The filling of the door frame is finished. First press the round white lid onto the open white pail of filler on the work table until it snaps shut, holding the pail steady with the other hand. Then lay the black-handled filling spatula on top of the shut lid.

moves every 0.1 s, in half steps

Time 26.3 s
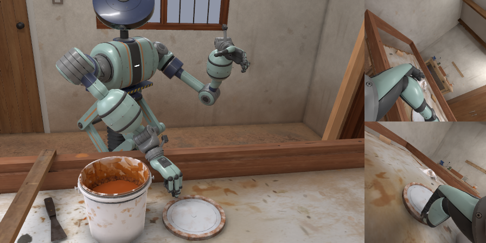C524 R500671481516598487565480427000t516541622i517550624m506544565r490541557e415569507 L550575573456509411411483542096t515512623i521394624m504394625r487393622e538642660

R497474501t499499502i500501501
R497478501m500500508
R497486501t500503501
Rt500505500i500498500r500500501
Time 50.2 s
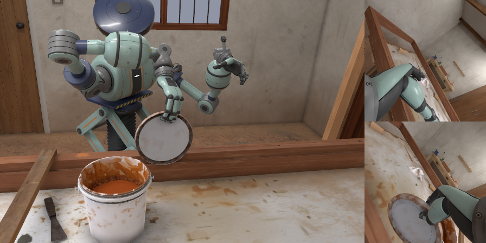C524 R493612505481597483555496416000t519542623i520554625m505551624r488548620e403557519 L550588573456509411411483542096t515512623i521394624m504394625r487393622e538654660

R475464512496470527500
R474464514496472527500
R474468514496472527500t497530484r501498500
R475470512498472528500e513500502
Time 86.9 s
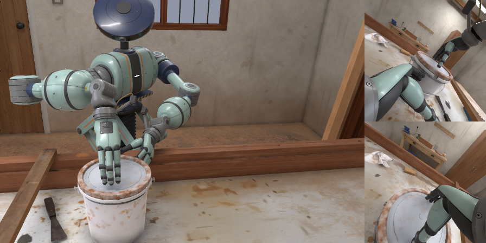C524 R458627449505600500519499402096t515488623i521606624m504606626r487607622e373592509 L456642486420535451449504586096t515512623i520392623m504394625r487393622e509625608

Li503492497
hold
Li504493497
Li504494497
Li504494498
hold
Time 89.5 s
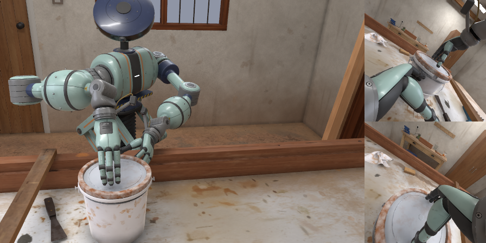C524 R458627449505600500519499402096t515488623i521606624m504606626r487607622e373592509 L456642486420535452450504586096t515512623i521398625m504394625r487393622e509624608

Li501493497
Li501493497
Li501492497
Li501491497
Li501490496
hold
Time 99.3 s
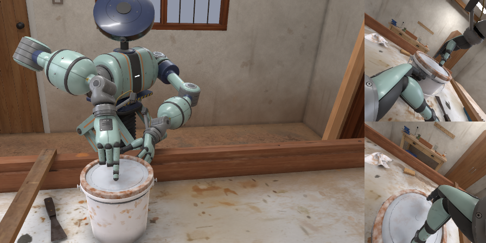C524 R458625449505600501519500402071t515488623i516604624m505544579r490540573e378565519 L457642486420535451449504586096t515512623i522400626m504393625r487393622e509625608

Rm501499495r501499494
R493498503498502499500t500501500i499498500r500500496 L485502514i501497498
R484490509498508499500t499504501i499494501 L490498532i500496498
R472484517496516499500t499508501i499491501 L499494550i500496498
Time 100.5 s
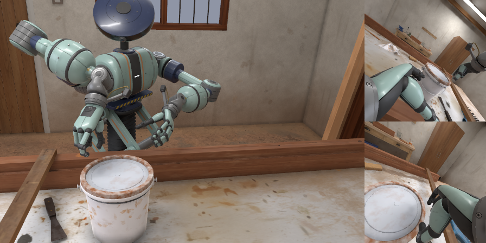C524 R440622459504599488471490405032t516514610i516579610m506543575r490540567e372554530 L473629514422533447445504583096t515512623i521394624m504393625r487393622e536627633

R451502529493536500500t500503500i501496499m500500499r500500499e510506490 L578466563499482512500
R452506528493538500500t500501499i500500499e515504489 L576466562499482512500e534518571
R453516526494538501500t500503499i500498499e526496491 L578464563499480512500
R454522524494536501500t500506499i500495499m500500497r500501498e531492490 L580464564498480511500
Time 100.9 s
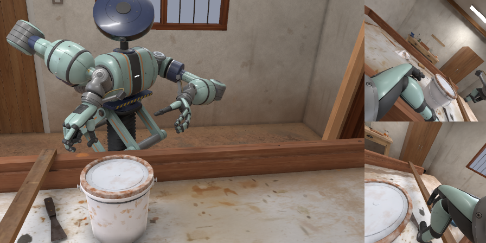C524 R430623464500598482444485418029t516516608i516577608m506543574r490540566e369554531 L493620528429525434432499573096t515512623i521394624m504393625r487393622e544631649

R458534522496532499500t500500499i500500499m500500501r500500501e533498484 L574466558498480511500
R459546518496530499500m500500501r500500501 L568470553498482511500
R464562514496526499500 L551476542500486507500
R469572510496522499500 L536482529499490504500
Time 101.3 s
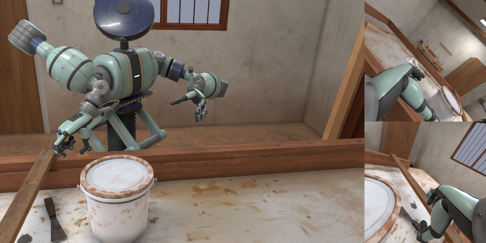C524 R422631468496598479429483432028t516517607i516577607m506543574r490540566e371555530 L507614538436519426424495565096t515512623i521394624m504393625r487393622e548632662

R472580510496520499500 L519488515
R476580508497518501500
R482578509499514502500
R485576511498510503500e549538453
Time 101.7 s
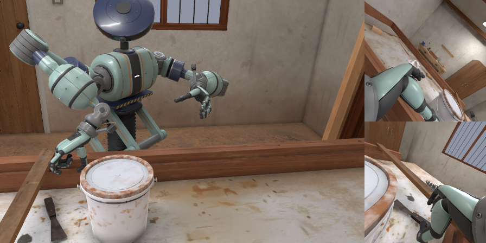C524 R417650470492597478420481444029t516516607i516577607m506543574r490540566e375561522 L511612541438518424422494562096t515512623i521394624m504393625r487393622e549632664

R489572512496508502500e549538456
R490564510496506502500e544540460
R487556505498502503500e538538465
R483546500498500503500
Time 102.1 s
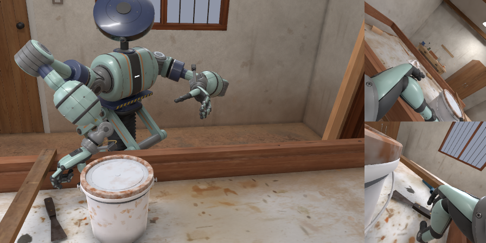C524 R415664472489596476418477448029t516516607i516577607m506543574r490540566e381568516 L511612541438518424422494562096t515512623i521394624m504393625r487393622e549632664

R482536495497500505500
R480528494497500505500
R486516495 L496500502
R491504499
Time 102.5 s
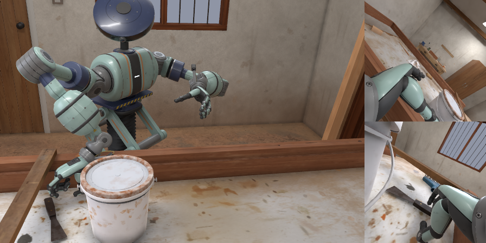C524 R412671470486596474418474448029t516516607i516577607m506543574r490540566e382572513 L511612541438518424422494562096t515512623i521394624m504393625r487393622e549632664

hold
hold
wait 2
R497496501 L497498501
R497494501 L497498501
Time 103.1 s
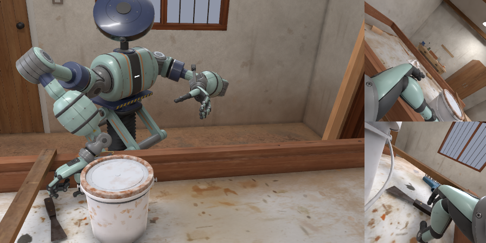C524 R412671470486596474418474448029t516516607i516577607m506543574r490540566e382572513 L511612541438518424422494562096t515512623i521394624m504393625r487393622e549632664

hold
R496496502
hold
hold
R491508496501498506500
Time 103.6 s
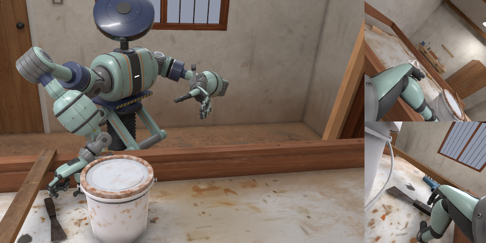C524 R412671470486596474419474448029t516516607i516577607m506543574r490540566e382572513 L511612541438518424422494562096t515512623i521394624m504393625r487393622e549632664

R485518490500498510500
R480520486499500512500
R479516485499502509500
R479512485499504504500
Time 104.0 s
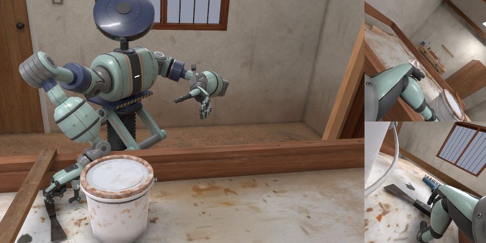C524 R408675467479594474421468448029t516516607i516577607m506543574r490540566e385575511 L511612540438518424422494562096t515512623i521394624m504393625r487393622e549632664

R477508484497506501500
R479506485499506497500
R479506488502504494500e505510493
R478506490506502492500
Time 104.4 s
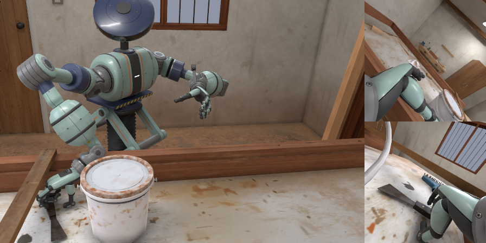C524 R404677464480595476418471451029t516516607i516577607m506543574r490540566e383577511 L511612540438518424422494562096t515512623i521394624m504393625r487393622e549632664

R477506491507500490500
R478506493508500491500
R480506494507500493500
hold
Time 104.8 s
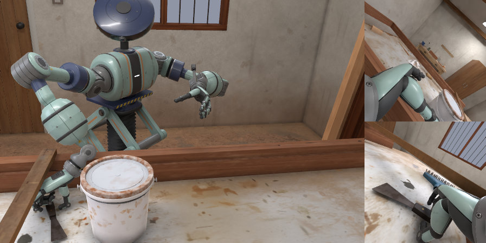C524 R401679462487597481416479450029t516516607i516577607m506543574r490540566e378576512 L511612541438518424422494562096t515512623i521394624m504393625r487393622e549632664

R490504500501500498500
hold
hold
R495502504501500498500t500502500i500499501
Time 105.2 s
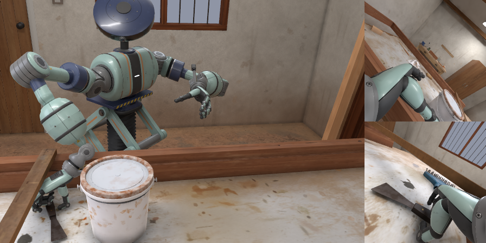C524 R401679462487597482416480450029t516516607i516577607m506543574r490540566e377576512 L511612541438518424422494562096t515512623i521394624m504393625r487393622e549632664

R495502504504500498500t501505500i501495501
R495502504505500496500
R497502505503500495500t500505500i500495500
R498502503502500497500t500503500i500495500
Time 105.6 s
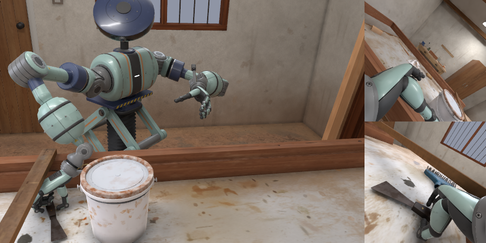C524 R401679463491598485415484449022t517521606i517572608m506543574r490540566e375576513 L511612541438518424422494562096t515512623i521394624m504393625r487393622e549632664

R498502503504500498500i500495500
R496500502t500501500i501495500
Rt500501500i501495500
Rt500503500i501495500
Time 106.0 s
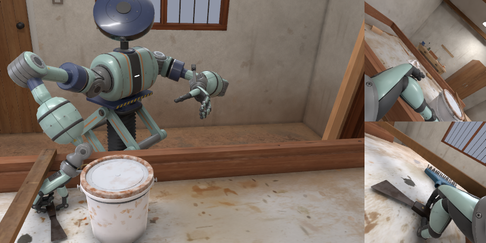C524 R401680463492599487415486449016t517524606i518566608m506543574r490540566e375576513 L511612541438518424422494562096t515512623i521394624m504393625r487393622e549632664

Rt500504500i500495500
Rt500504501i500495500
R498498503t500503499i500496498
R503494509496500502500t501510496i502489494m500500498r500500497
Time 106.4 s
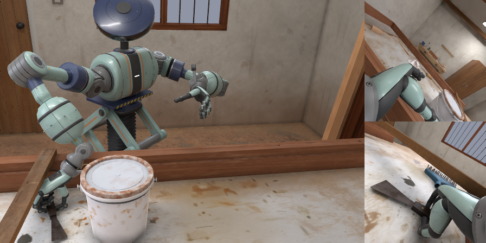C524 R401680464492599486415486449012t517526607i518563608m506543574r490540566e375576513 L511612541438518424422494562096t515512623i521394624m504393625r487393622e549632664

R510490517495498504500t502518492i504483489m500500497
R522486525494496508500t502520490i504481488m500500497r500500497
R529484532494496513500t502522489i504479488m500500497r500500497
R529478532492498516500m500500497r500500497e566500482
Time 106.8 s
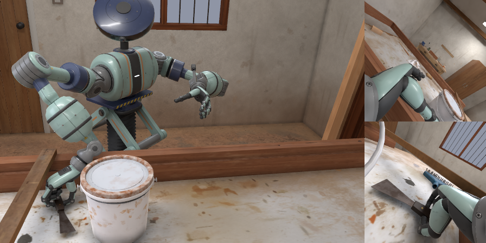C524 R407677469485597482418477448012t518527608i519563608m506543570r490540562e379576512 L511612541438518424422494562096t515512623i521394624m504393625r487393622e549632664

R524470529491498520500i504479488m500500497e573494485
R516458526489502527500m500500497r500500497e580488489
R510446524488504528500
R504438522489506527500t501522487m500500497r500501497
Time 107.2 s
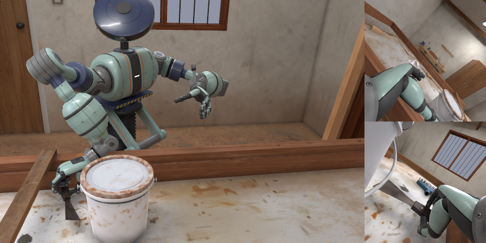C524 R410668473467591474423458452012t518527608i518563608m506544567r490540559e391572511 L511612540438518424422494562096t515512623i521394624m504393625r487393622e549632664

R501432520491506520500
R498428518495506514500m500500497r500501498
R494426513498508506500
R487430501506508499500
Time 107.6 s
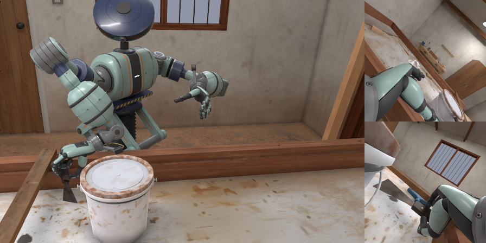C524 R409653476458587474424451457011t518527608i518563609m506544564r490541557e393564515 L511612541438518424422494562096t515512623i521394624m504393625r487393622e549632664

R485436487510508492500m500501499r500502499e480472523
R481440470513506487500
R482442456511502483500
R489444444506500480500
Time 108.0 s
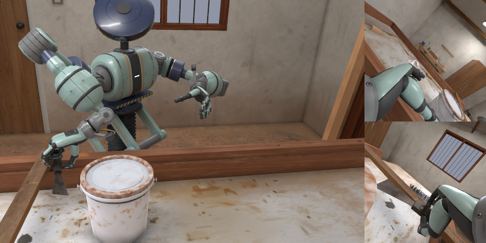C524 R407641469467593483419463455012t518527608i518563609m506544563r490543556e382559522 L511612541438518424422494562096t515512623i521394624m504393625r487393622e549632664

R499444441503496478500
R513444449501494477500
R527446458499490477500
R543454469496488481500
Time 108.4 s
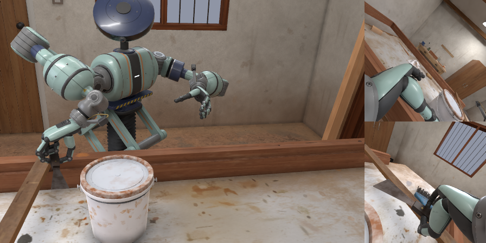C524 R412631458484597483416477451012t518527608i518563609m506544563r490543556e375559524 L511612541438518424422494562096t515512623i521394624m504393625r487393622e549632664

R555462477497484483500
R568474486499480487500
R579482491501478491500
R584490497502478497500e577492480
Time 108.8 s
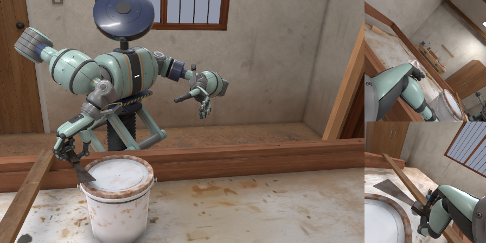C524 R426626455493598481421483441012t518527608i518563609m506544563r490543556e378559523 L511612541438518424422494562096t515512623i521394624m504393625r487393622e549632664

R588496499504476498500e585492483
R585500503503474499500
R580502504504476501500e573512477
R564502505503482502500e560520473
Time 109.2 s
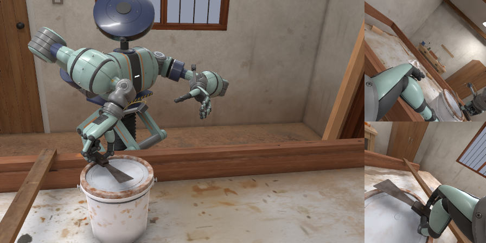C524 R446626455496599484434485426012t518527608i518563609m506544563r490543556e390557521 L511612541438518424422494562096t515512623i521394624m504393625r487393622e549632664

R545502504502486501500e552518477
R522500503
hold
hold
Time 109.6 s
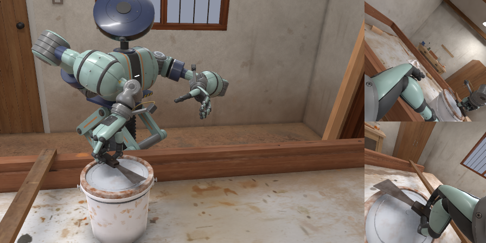C524 R451627455497599484437485424012t518527608i518563609m506544563r490543556e393559519 L511612541438518424422494562096t515512623i521394624m504393625r487393622e549632664

R496496502
R496498502501500498500t500522486
R498504503507500497500
R497512505509500497500
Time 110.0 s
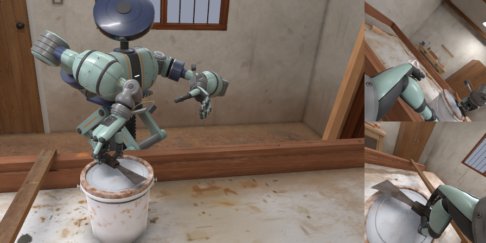C524 R451627455498599486437488423012t517527608i518563609m506544563r490543556e393560518 L511612541438518424422494562096t515512623i521394624m504393625r487393622e549632664

R497516505512500496500
R495516504509500497500
R496516502507500497500
R496514502
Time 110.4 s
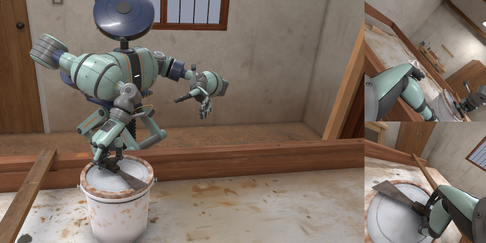C524 R452632456500600493437495423012t517528608i517563609m506544563r490543556e392562517 L511612541438518424422494562096t515512623i521394624m504393625r487393622e549632664

R496506502
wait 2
Rt500517490i503483491
R496500502t500506497i501494498
Rt500499500i500500501
R496498502i500501500
R496484502t500498500
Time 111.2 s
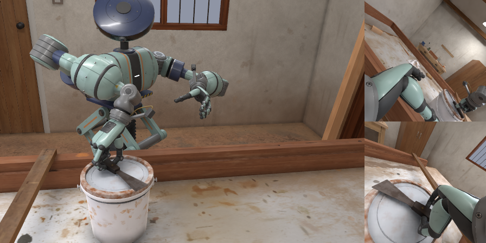C524 R452632456500600493437495422013t517527608i517565610m506544563r490543556e392562517 L511612541438518424422494562096t515512623i521394624m504393625r487393622e549632664

R496468502i500501500
R495458504498498499500t500496500i500503499
R491454506495496497500t499494499i499508499m500499503r500499503
R489452509492494494500t499492500i499509498m500500506r500499505
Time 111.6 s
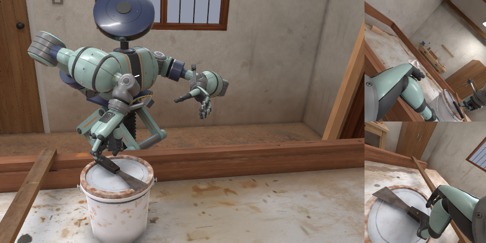C524 R451623456502600491439494421021t517522608i517570609m506544564r490543557e390560519 L511612541438518424422494562096t515512623i521394624m504393625r487393622e549632664

R485450511488490492500t498492500i499510499m500500506r500499505
R482452519487488491500t499496499i499506499m500500506r500499505
R478456526483486489500m500500505r500499505
R473462532480482486500m500499504r500499504
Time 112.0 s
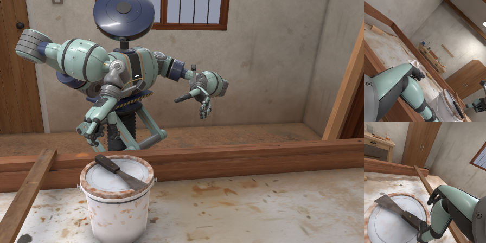C524 R448614460511598481446490417030t516516607i516578607m506544572r490541564e379559522 L511612541438518424422494562096t515512623i521394624m504393625r487393622e549632664

R470466537480480484500m500500503r500499503
R469466539478480483500
R469466539477482484500
R471468539479482485500
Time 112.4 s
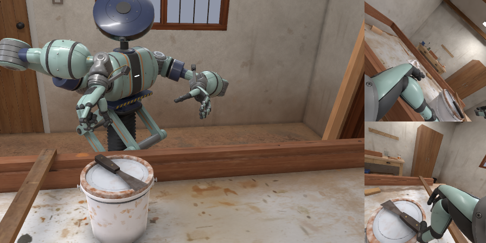C524 R444607467526591468457481412030t516516607i516578607m506544574r490540566e360568526 L511612541438518424422494562096t515512623i521394624m504393625r487393622e549632664

R475472534482484488500e460528512
R478478526487488491500
R483482518490492493500
R489490509
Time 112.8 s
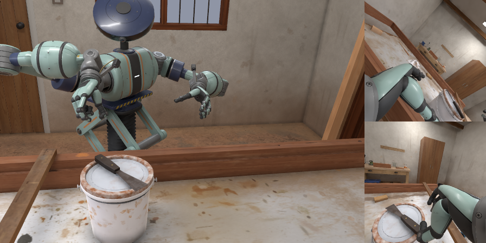C524 R441603472535586462463476410030t516516607i516578607m506544574r490540566e350574530 L511612541438518424422494562096t515512623i521394624m504393625r487393622e549632664

R492496504498498499500
hold
hold
hold
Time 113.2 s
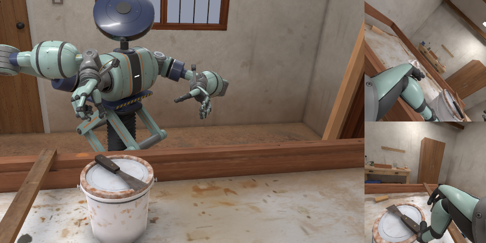C524 R441603472535586463464476410030t516516607i516578607m506544574r490540566e349574531 L511612541438518424422494562096t515512623i521394624m504393625r487393622e549632664

hold
hold
R494500501
hold
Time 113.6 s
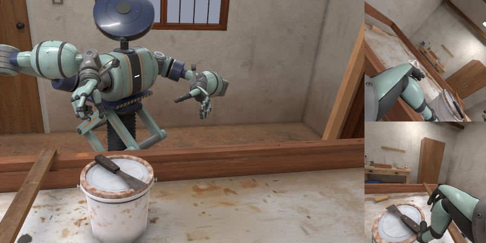C524 R441603472535586463464476410030t516516607i516578607m506544574r490540566e349574531 L511612541438518424422494562096t515512623i521394624m504393625r487393622e549632664

hold
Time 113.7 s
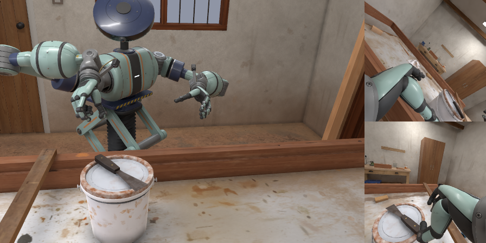C524 R441603472535586463464476410030t516516607i516578607m506544574r490540566e349574531 L511612541438518424422494562096t515512623i521394624m504393625r487393622e549632664

hold
hold
hold
hold
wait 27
done
